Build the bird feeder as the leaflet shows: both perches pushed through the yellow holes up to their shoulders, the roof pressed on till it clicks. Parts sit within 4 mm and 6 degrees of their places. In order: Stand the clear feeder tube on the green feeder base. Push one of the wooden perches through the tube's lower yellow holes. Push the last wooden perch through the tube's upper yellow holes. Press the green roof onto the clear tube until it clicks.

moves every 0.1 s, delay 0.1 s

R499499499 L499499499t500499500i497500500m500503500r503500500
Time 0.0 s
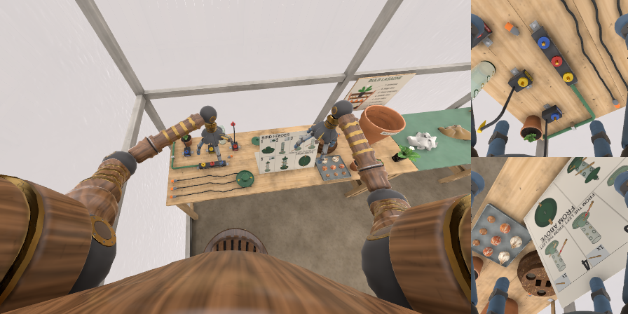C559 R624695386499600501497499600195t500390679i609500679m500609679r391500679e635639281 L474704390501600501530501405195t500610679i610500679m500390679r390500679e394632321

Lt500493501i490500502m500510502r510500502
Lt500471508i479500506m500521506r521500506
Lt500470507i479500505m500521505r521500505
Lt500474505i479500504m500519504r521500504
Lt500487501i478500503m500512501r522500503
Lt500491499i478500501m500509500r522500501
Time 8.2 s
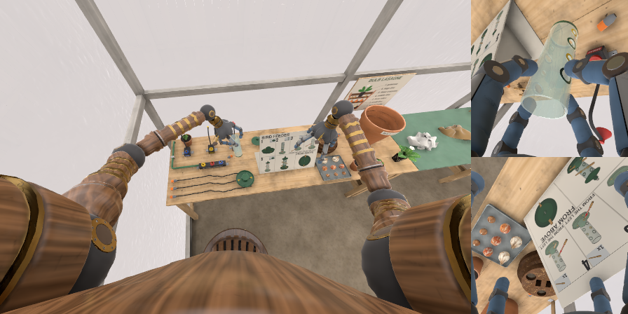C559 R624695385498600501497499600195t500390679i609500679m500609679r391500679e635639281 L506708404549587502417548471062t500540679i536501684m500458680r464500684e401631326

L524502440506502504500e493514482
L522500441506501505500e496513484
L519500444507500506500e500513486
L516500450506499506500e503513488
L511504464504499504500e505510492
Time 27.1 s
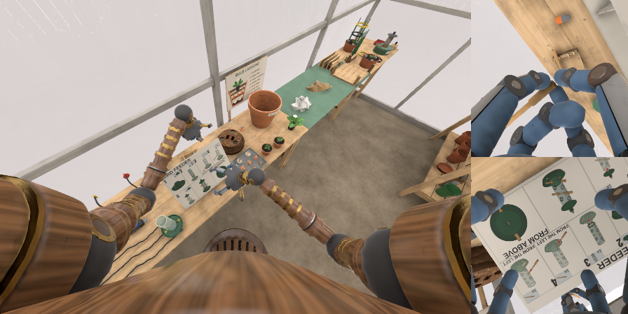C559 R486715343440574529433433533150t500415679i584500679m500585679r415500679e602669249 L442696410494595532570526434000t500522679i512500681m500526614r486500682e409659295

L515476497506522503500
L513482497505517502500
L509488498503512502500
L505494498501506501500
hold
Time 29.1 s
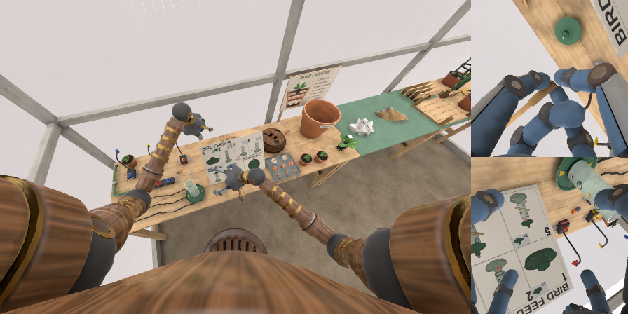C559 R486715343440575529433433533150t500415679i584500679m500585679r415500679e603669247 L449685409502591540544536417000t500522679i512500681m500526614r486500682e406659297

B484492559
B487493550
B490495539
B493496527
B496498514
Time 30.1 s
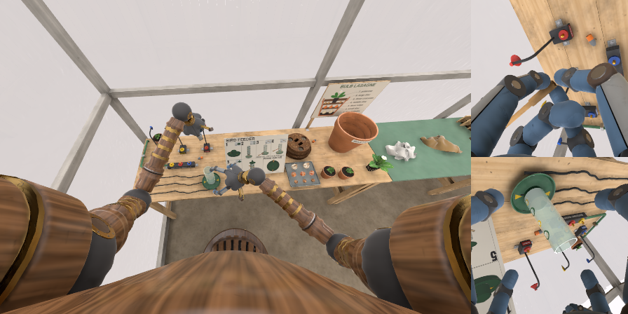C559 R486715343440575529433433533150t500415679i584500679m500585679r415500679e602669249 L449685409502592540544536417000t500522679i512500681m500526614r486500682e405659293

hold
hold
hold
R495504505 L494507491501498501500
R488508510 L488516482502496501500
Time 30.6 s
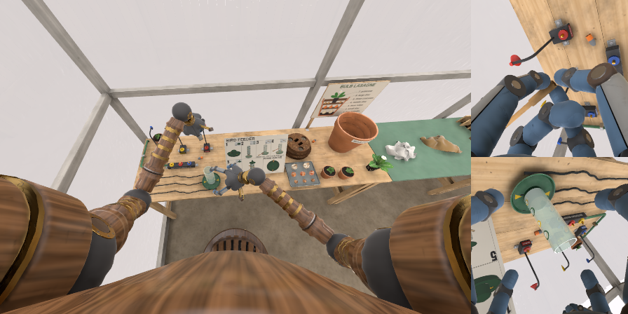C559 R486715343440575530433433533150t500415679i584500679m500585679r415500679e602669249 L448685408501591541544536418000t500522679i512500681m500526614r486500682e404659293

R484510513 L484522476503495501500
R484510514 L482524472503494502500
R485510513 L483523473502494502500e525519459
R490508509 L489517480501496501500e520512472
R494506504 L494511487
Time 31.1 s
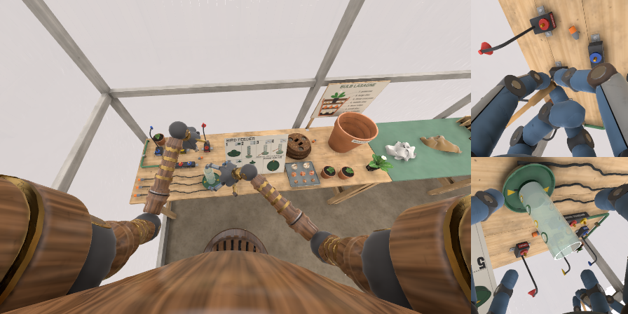C559 R477721351440575529433433533150t500415679i584500679m500585679r415500679e590673252 L439698396496589545551541424000t500522679i512500681m500526614r486500682e415670272

R496504503 L496509489500499501500
R496504503 L495508489
R496504503 L495507488500498501500
R496504502 L495507488
R496503502e487503497 L495507488501499501500
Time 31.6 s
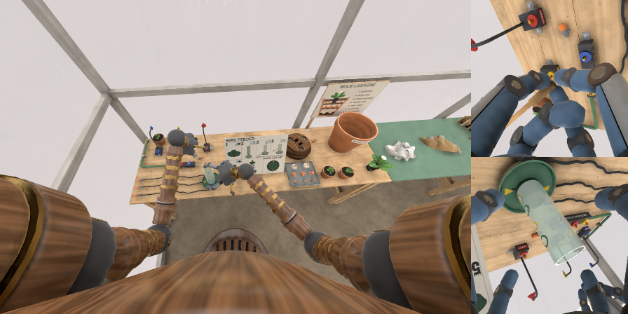C559 R475724353440574529433433533150t500415679i584500679m500585679r415500679e583674252 L436703390494589545552541425000t500522679i512500681m500526614r486500682e427674262

R496504503 L496506489501499501500
R495504503 L496507489e562500493
R493507503 L493512482499502503500e560496492
R490512504 L490518474497506504500e551495488
R488513505 L486521469496508504500
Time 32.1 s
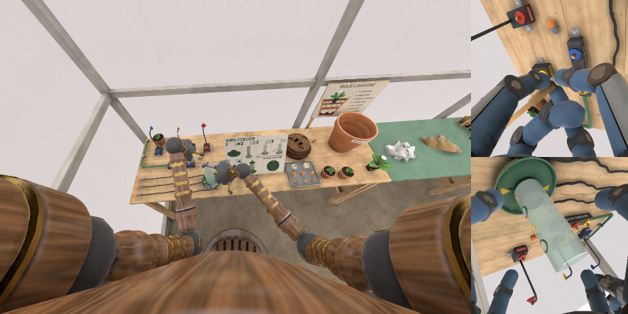C559 R471728356440574529433433533150t500415679i584500679m500585679r415500679e576675251 L431708383493589545549542424000t500522679i512500681m500526614r486500682e458675255

R487513505 L486521469494513505500
R487514504 L487520471491520507500
R489513504 L488519474490525509500
R491510504 L488517476490526509500
R496506502 L490515477490526509500e492502497
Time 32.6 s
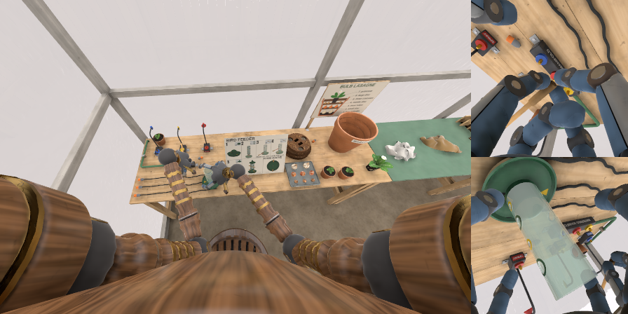C559 R464736359440574529433433533150t500415679i584500679m500585679r415500679e563676250 L424720368496594535514535407000t500522679i512500681m500526614r486500682e467674249

L492514479491526510500e495501497
L493514481492526511500e497501495
R501499499 L494513482493526511500
L493512483494526510500
L493511486495526510500
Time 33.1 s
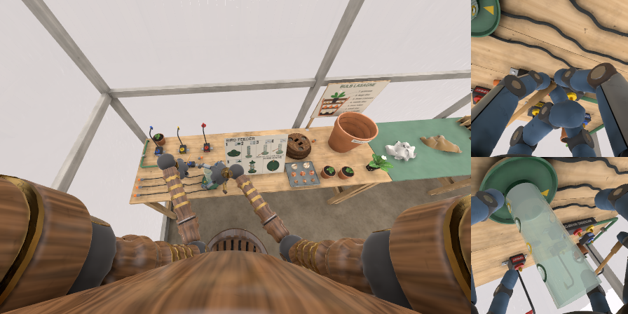C559 R463737360440574529433433533150t500415679i584500679m500585679r415500679e559676250 L419728357491597524461519410000t500522679i512500681m500526614r486500682e466674246

L493511488496527510500
L494510490497527510500
L494509492498527510500e505498491
L494509493499527509500
L494508495500527508500
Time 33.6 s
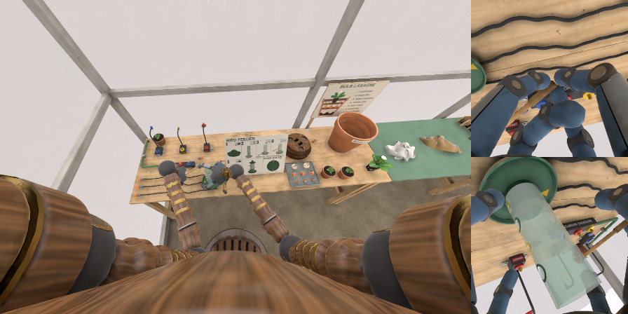C559 R464737360440575530433433533150t500415679i584500679m500585679r415500679e559676250 L415734352486596525419503442000t500522679i512500681m500526614r486500682e467674240

L495507497501526508500
L496506498501522507500
L497505498501517505500
L498503499501510503500
L500500499501504501500
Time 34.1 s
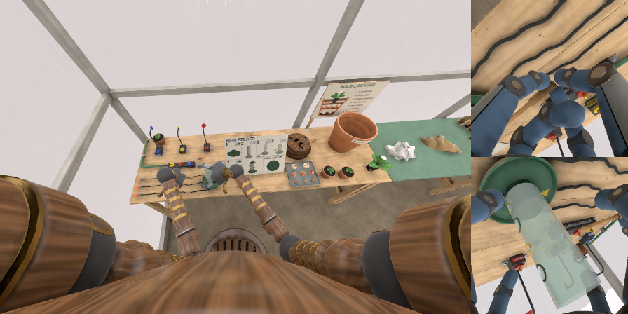C559 R464737360440574530433433533150t500415679i584500679m500585679r415500679e559676250 L412738351486594532402493479000t500522679i512500681m500526614r486500682e467673236

L500499499
hold
Rt500504500i498500500m500505500r502500500
Rt500532500i479500500m500509500r521500500
Ri491500504r510500504
Rt500527499i492500504m500508500r508500504
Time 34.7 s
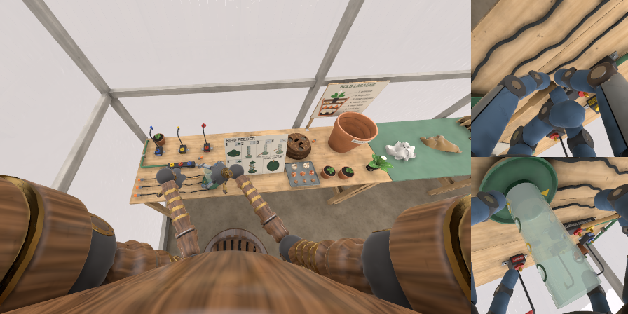C559 R464737360440574530433433533146t500423680i581500679m500588679r419500679e559676250 L412738351487594532402493481000t500522679i512500681m500526614r486500682e467673235

Rt500511499i492500503m500507500r508500503
Ri489500502m500506500r511500502 L501499499
Ri488500502m500506500r513500502
Ri488500502m500506500r512500502
Ri487500501m500506500r514500501
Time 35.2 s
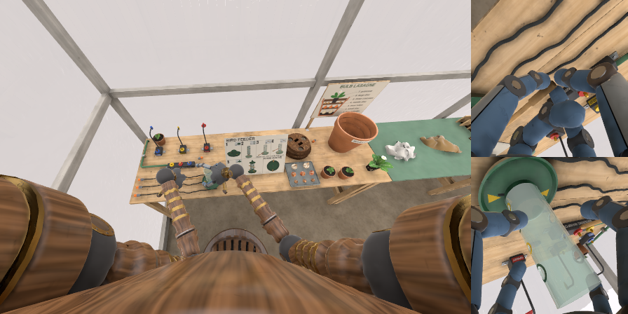C559 R464737360440574530433433533130t500450679i564500684m500599679r436500684e559676250 L412738351487594532402493481000t500522679i512500681m500526614r486500682e467673235

Ri485500500m500506500r515500500
Ri484500499m500507499r516500499
Ri484500498m500507498r516500498
Ri484500497r516500497
Ri485500497m500503499r516500497
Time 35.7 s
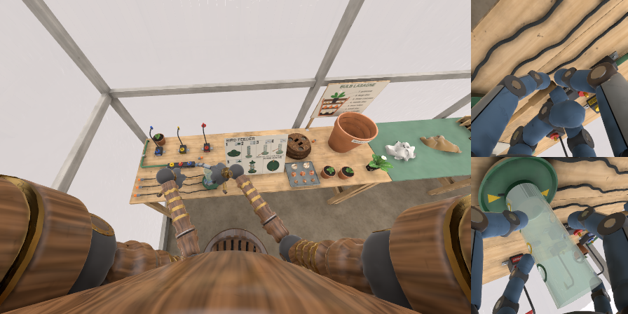C559 R464737360440574530433433533140t500450679i544500684m500610678r457500684e559676250 L412738351487594532402493481000t500522679i512500681m500526614r486500682e467673235

Ri485500497r515500496
Ri485500496m500501500r516500495
Ri484500495r516500494
hold
Rr516500495
R501503499 L502503500
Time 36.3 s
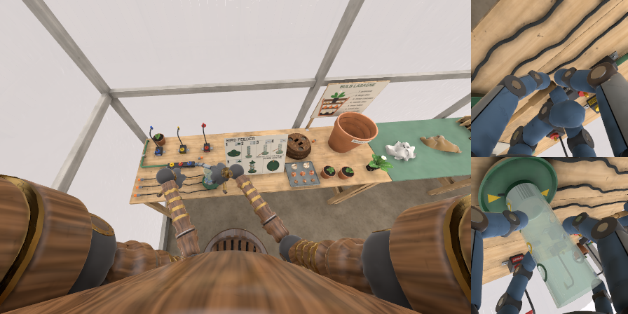C559 R464737360440574529433433533143t500450679i537500684m500613677r465500683e559676250 L412738352487594532402493481000t500522679i512500681m500526614r486500682e467673235

R501508499 L503510500e501500503
R500514499 L505517501e501500503
R500518499 L507523502499500501500e499501502
R500519499 L508524503e498501502
R500519499 L508520503e499500501
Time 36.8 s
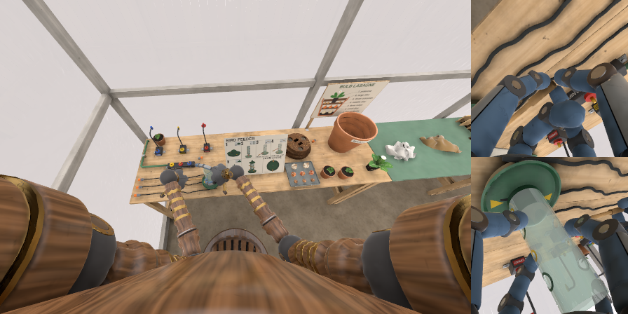C559 R463741360440574530434433533143t500450679i537504684m500613677r466505683e558676250 L413746353486594532402492481000t500522679i512500681m500526614r486500682e467673236

R500518499 L507516501
R500519499 L507513499
R501517498 L505508499
Rm500491505
Rm500486507
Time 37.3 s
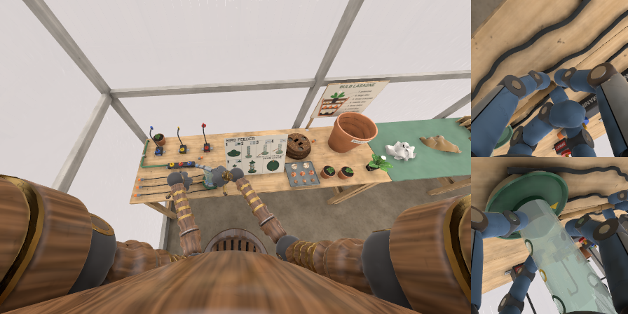C559 R463746361439573530435432533151t500450679i537506684m500621673r466506683e556676250 L417755354486594532402491481000t500522679i512500681m500526614r486500682e467673237

hold
hold
Rt500500501
hold
L500500501
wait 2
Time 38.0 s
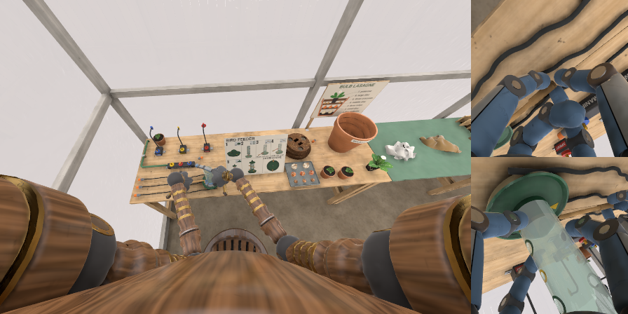C559 R463746361439573530435432533152t500450679i537506684m500622673r466506683e556676250 L417755354486594532402491481000t500522679i512500681m500526614r486500682e466673237

hold
L503499501500501500500
L506500502500502500500
L507500502
L506500501
hold
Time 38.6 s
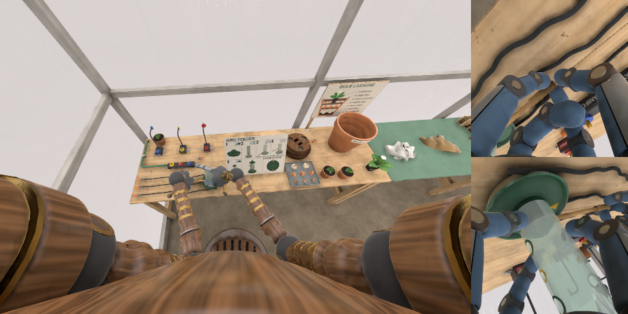C559 R463746361439573530435432533152t500450679i537506684m500622673r466506683e556676250 L420755355486594532402491483000t500522679i512500681m500526614r486500682e466673237

hold
L500499500
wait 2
L503500500
L506500501
hold
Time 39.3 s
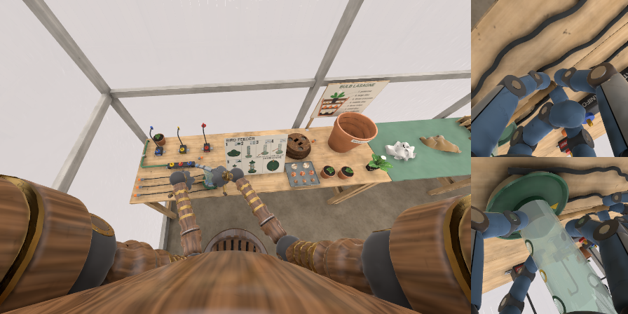C559 R463746361439573530435432533152t500450679i537506684m500622673r466506683e556676250 L420755355486594532402491483000t500522679i512501681m500526614r486500682e467673237

L503500500
hold
hold
L503500500
L504500500
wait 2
L501500499
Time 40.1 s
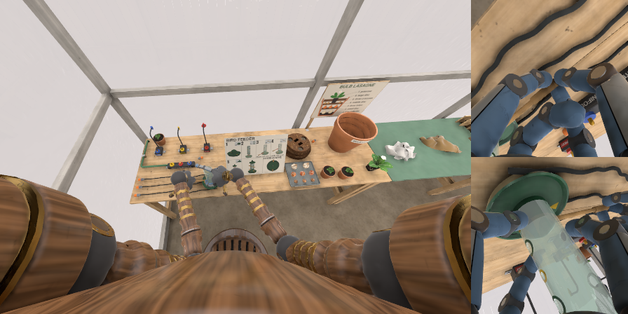C559 R463746361439573530435432533152t500450679i537506684m500621673r466506683e556676250 L421755356486594532402491482000t500522679i512503681m500526614r486503682e467673237

L498500499
hold
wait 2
Lt500505500i509500501r491500501
hold
hold
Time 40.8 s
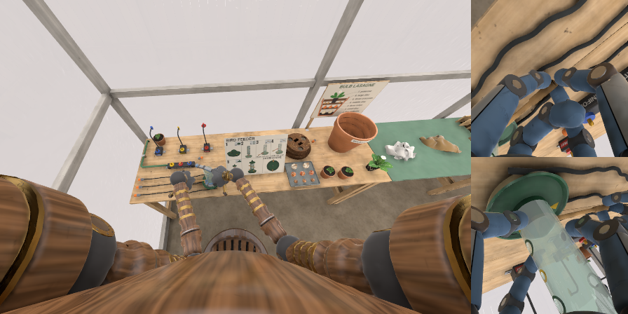C559 R463746361439573530435432533152t500450679i537506684m500621673r466506683e556676250 L421755355486594532402491483000t500523679i513501681m500526614r485501682e466673237

Li509499501r491499501
Li509499500r491499500
Li509499500r491499500
Li506499499r495500499
Li501499498r499500498
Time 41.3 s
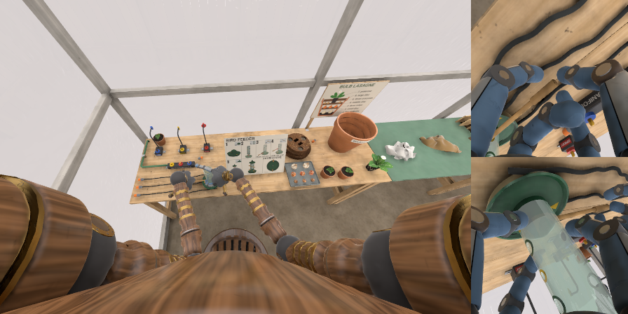C559 R463746361439573530435432533152t500450679i537506684m500621673r466506683e556676250 L421755355486594532402491483000t500527679i526501682m500526614r472500683e466673237

Li499500497r502500497
Li499500498r502500497
hold
hold
L491500498t500497500i497500500m500485535r504500500
L483500497501501499500t500491500i492500500m500455565r509500500
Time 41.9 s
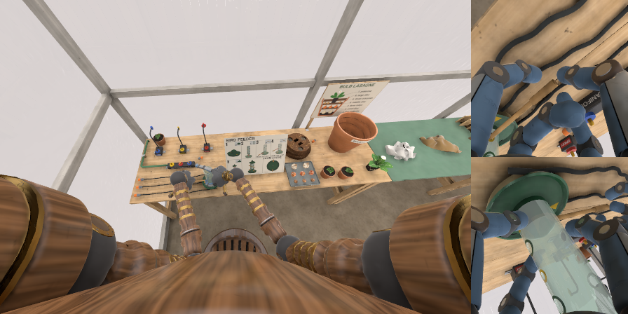C559 R463746361439573530435432533152t500450679i537506684m500621673r466506683e556676250 L420755355486594532402491483000t500527679i527500679m500526614r473500679e466673237

L480501498501502494500t500488500i488500500m500459560r512500500
L480502498501504489500t500489500i488500500m500471534r512500500
L485503499503507484500t500495498i492500497m500490507r508500497
L491503500504508479500t500485491i477500486m500517489r523500486
L493504501503509477500t500497498i494500497m500504498r506500497
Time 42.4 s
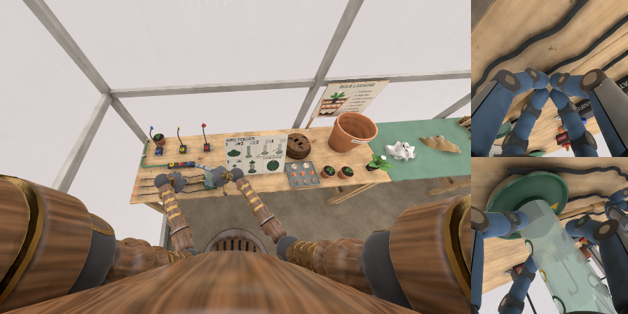C559 R463746361439573530435432533152t500450679i537506684m500621673r466506683e556676250 L412756355507593535401511491007t500514678i514500678m500487677r487500678e460675240

L493504502503510476500t500488494i482500490m500518490r518500490
L493504501504509476500t500493497i489500494m500511494r511500494
L494504501504509477500t500499500i497500499m500502499r503500499
L495504501503508480500t500501500i501500500m499499500r500501500
L496503500502506485500t500503501i503500501m499496501r497500501
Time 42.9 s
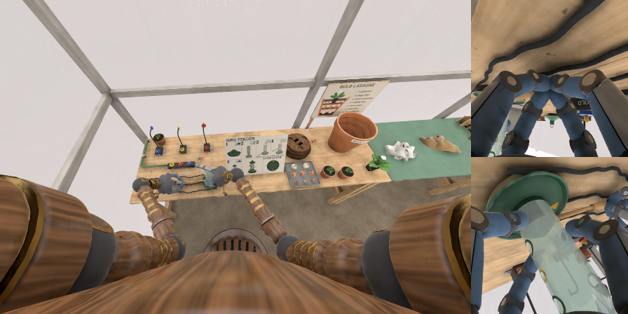C559 R463746361439573530435432533152t500450679i537506684m500621673r466506683e556676250 L410758356551578536415552509004t500512678i511500677m500489677r489500677e442676253

L498501500501503491500t500499499i499500499m499501499r501500499
L500499500500501497500m499502499
R502512498t500500499 Lt500489494i485500491m500515492r516500491
Lt500486492i480500488m500519488r520500487
Rt500500498 Lt500493497i490500495m500510495r511500494
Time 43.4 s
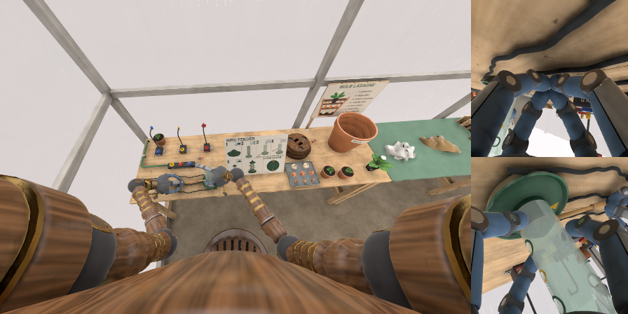C559 R463746361439573530435432533152t500450679i537506684m500621673r466505683e556676250 L410758356561572534422561513003t500512677i510500676m500489676r490500677e433675258

Rt500501499 Lt500501501i500500501m500500501r501500500
Li501500500m500499500r500499500
R502512498t500502501 L501501499
Lt500501500i502500501m500499501r498500501
Lt500499499i499500500m500501500r501500499
Rt500501500 Li498500499m500502499r502500499
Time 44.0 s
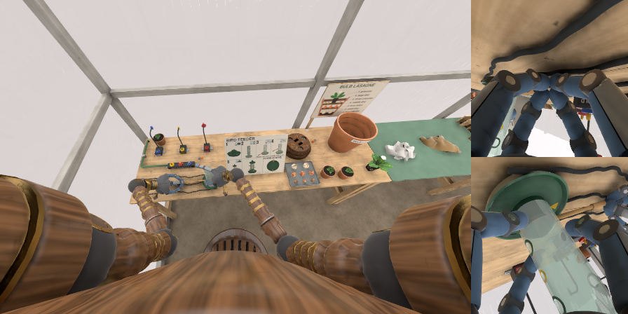C559 R463746361439573531435432533152t500450679i537505684m500621673r466505683e556676250 L410759356561572534422561513008t500514678i513500678m500486678r487500678e433675258

Lt500491495i487500492m500513492r513500492
L503500500t500483490i476500484m500523484r524500484
L507503501t500489494i484500491m500516491r517500490
L511504501t500497498i494500497m500505497r506500497
Rt500502501 L512502501500500501500t500501500i501500500m500499500r500499500
L511500501t500501500i501500500m500499500r500499500
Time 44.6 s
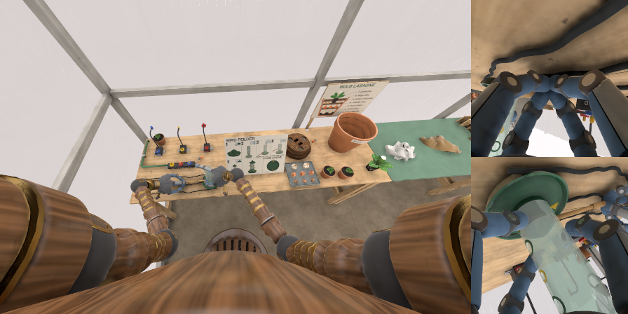C559 R463746361439573531435432533152t500450679i537505684m500621673r466505683e556676250 L413760356561572534421561513003t500512677i510500677m500489676r490500677e434676258

L513499501r500499500
Rt500500499 L515498501m500496503r502499499
L517497500t500494497i491499495m500498501r509499495
Rt500500498 L518498499t500485491i477499485m500510494r523499484
Rt500501498 L518498500t500482488i473499481m500513491r528499480
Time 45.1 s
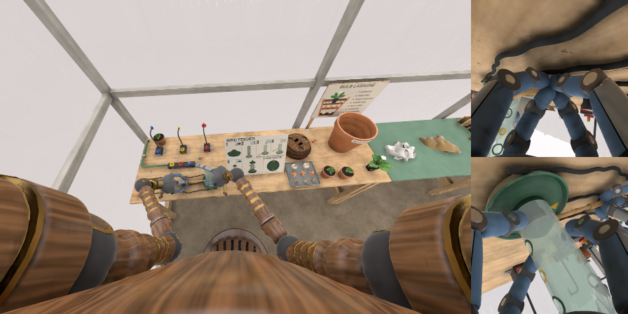C559 R464746361439573531435432533152t500449679i537505684m500621673r466505683e557676250 L419759356560572534421560512000t500513677i514501678m500498670r486501678e438676256

Rt500502499 L514498500t500489493i481498488m500504498r519499488
Rt500503500 L509499500t500495498i490498495m500495504r510498495
Lt500501500i498498499m500487507r502498499
Lt500501500i498498499
Rt500501502
Lr503499498
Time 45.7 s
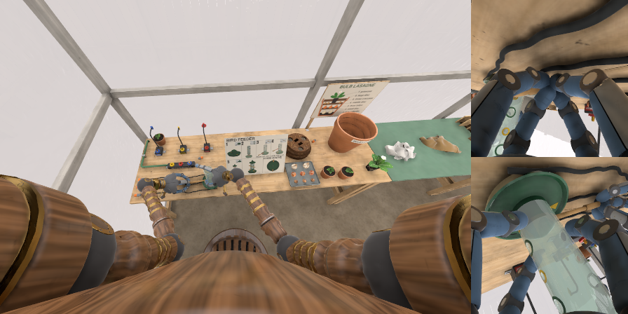C559 R463746361439573531435432533152t500450679i537505684m500621673r466505683e557676250 L422758356560572534421560512000t500514678i515501678m500498669r486501678e440676254

Rt500502502
Lt500494497i490499494m501494504r510499494
Rt500502500 Lt500493497i489499494m501496504r512499494
Rt500502499 Lt500495498i491499495m501494505r510499495
Lt500500501i497498499m501488508r503499499
Lt500500499
L505498499t500500499
L505495499t500499499
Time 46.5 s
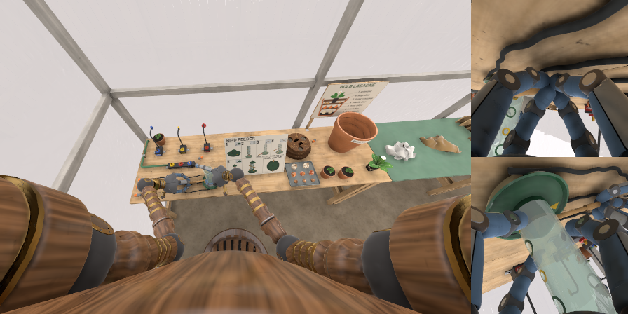C559 R464746361439573531435432533152t500450679i537505684m500621673r466505684e556676250 L422758356560572534421560512000t500513678i515501678m501498669r486501678e440676254

L507495499r504499498
L510496499
L512498500i495498498
L514499501t500498499
L515500502
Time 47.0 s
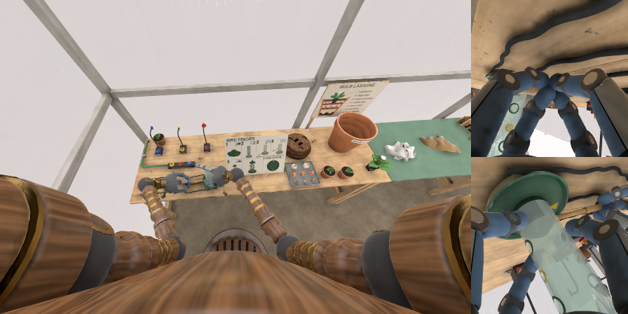C559 R464746361439573531435432533152t500450679i537505684m500621673r466505684e556676250 L424756356560572534421560512000t500513678i515501679m501498670r486501678e442676253

L515501502
L512501501
hold
hold
hold
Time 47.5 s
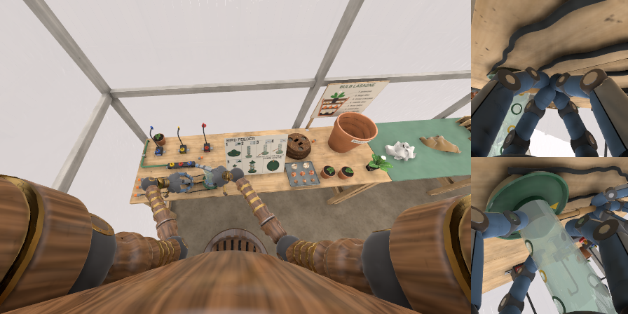C559 R463746361439573531435432533152t500450679i537505684m500621673r466505684e556676250 L428756357560572534421560512000t500513678i515501679m501498670r486501679e444676252

L508500500
L512500501m501489507
L511500501
hold
hold
hold
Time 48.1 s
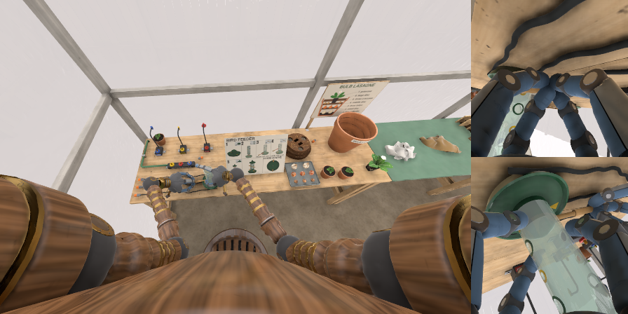C559 R463746361439573531435432533152t500450679i537505684m500621673r466505684e556676250 L430756357560572534421560512000t500513678i515501679m501498670r486501679e445676251

L510501501
L516500502
L520500502
L521500502e510500498
L520500502
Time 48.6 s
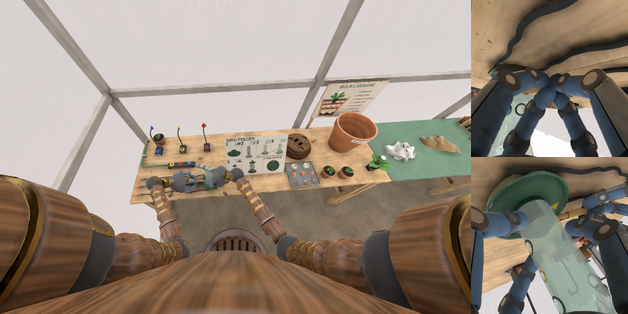C559 R464746361439573531435432533152t500450679i537505684m500621673r466505684e557676250 L435756358560572534421560512000t500513678i515501679m501498670r486501679e447676250

L519500502
L520500502
L519500502
L514501501
L510501500
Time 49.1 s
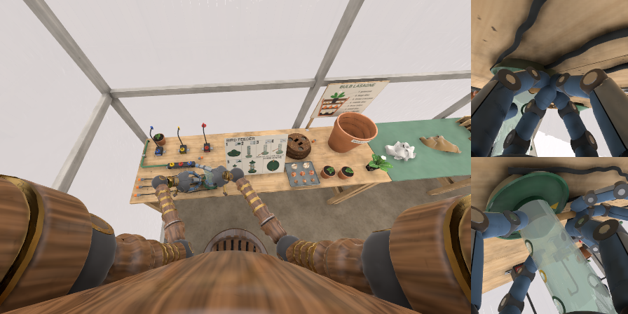C559 R464746361439573531435432533152t500450679i537505684m500621673r466505684e556676250 L442756359560573534421560512000t500514678i515502679m500500668r486501679e450676249

Lr505499498
hold
Rt500500499i488496496m500489505r512496496 L507500500m501487509r504499498
R501510498t500500499i496499499m500496502r504499499 L497498499t500501500i500497499m501483510r500499499
R502507497t500499500i501500500m500501500r499500500 L486493498499498499500t500508501i507497500m501476511r492499500
R502504497t500499501 L475484501496491499500t500513501i512498500m501474509r488500500
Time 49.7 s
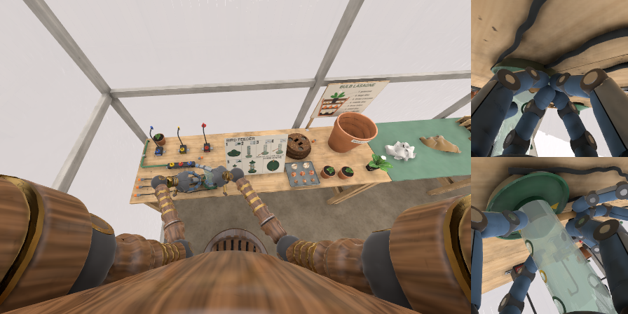C559 R463747361439573530434432533153t500450679i537506684m500622672r465506684e556676250 L440755358560572534421560512001t500514678i516500679m501494673r485500679e450676248

R502501498t500497501i502499500m500498502r498499500 L470476504493483499500t500512501r488500501
R503496498t500497500i502499499m500495503r498499499 L471472506491478498500m500492501r492500500
R503491497500500499500t500493500i505498498m500492504r495498498 L475470507490476498500r496500500
R503484497t500489499i510496496m500487506r489497496 L477470508490475498500i501500500m499499500
R503478497t500485500i518496497m500489506r481496497 L479471508490475498500m499500500
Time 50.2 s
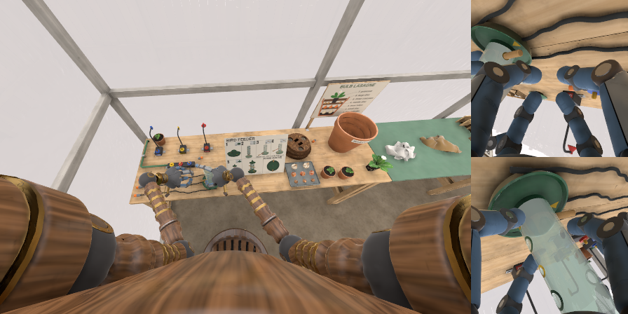C559 R464744359440574530434433533157t500444679i541505683m500621673r462505682e559676250 L425741361548577542425561473035t500527679i527499679m501472679r473500679e451676247

R505477497t500484499i525497497m500492504r474497497 L480471508491475497500i500501500
R505476497t500483500i531498498m500495502r469498498 L481471507491474497500
R505476495t500483500i530499499r468499499e510500500 L481472507491474497500
R506475493i521499499 L481472507492474496500
R513477487500499500500 L482471506493474496500
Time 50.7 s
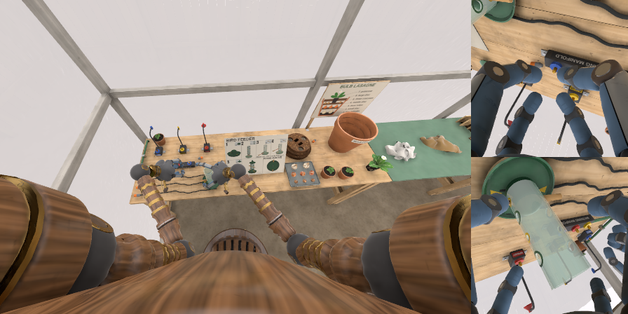C559 R466731358440574530433433533172t500419679i578501679m500610678r423501679e567676251 L413726366529583547453555431036t500527679i527500679m500472679r473500679e451676247

R517479478500498500500r496499500 L483471506493474496500
R521483472500497500500r499499500 L485471506494474496500
R523485469499497500500e548491502 L486471507495474496500
R523486469499497500500e543490498 L486471507496474496500
R521486470499497500500e539489497 L486471506497474496500
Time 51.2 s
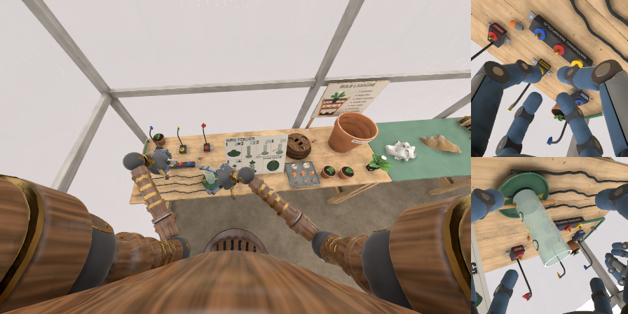C559 R476720344440575528432434531175t500415679i585500679m500610678r415500679e590672252 L402710371512587547498548412035t500527679i527500679m500472679r473500679e446676250

R517488475499497500500e531489498 L487471506498473496500
R513491481e523492498 L489472506498473495500
R507496488500498500500e512496499 L490471506499473496500
L491471506501473496500
L492472506502474496500
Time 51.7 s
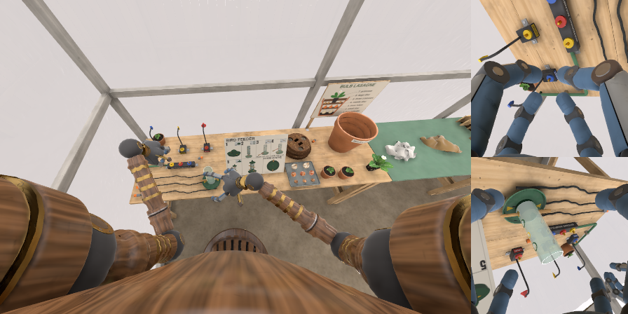C559 R483715334440575526430434529175t500415679i585500679m500610678r415500679e606668251 L395694375494589546546543422035t500527679i527500679m500472679r473500679e439676256

L494474506502477497500
R501499499 L496479505502481498500
L498485503501487499500
L499492500501493499500
hold
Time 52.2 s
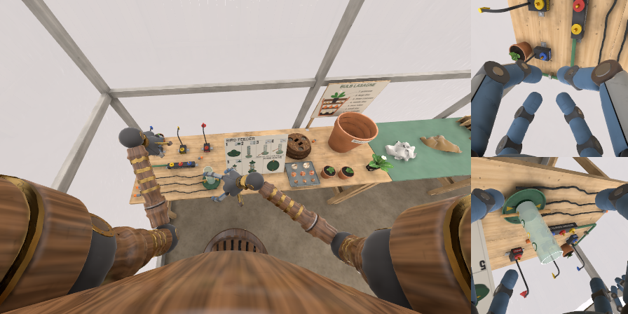C559 R483715334439575525430434529175t500415679i585500679m500610678r415500679e606667250 L392682377482588544572542445035t500527679i527500679m500472679r473500679e433675262

hold
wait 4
L500499498
hold
Rm500499501
Rm500498501
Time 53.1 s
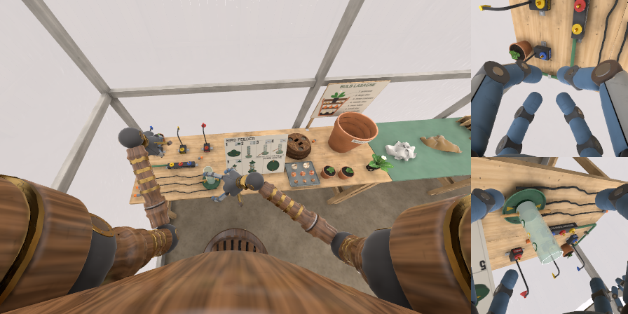C559 R483715334440575525430434529175t500415679i585500679m500610679r415500679e606667251 L392682377482588545573542446035t500527679i527500679m500472679r473500679e433675262

Rm500496500
Rm500495500
Rm500495500
Rm500496500
Rm500496500
Rm500496500
Rm500496500
Rm500496500
Rm500496500
Rm500496500
Rm500495500
Rm500495500
Rm500495500
Rm500495500
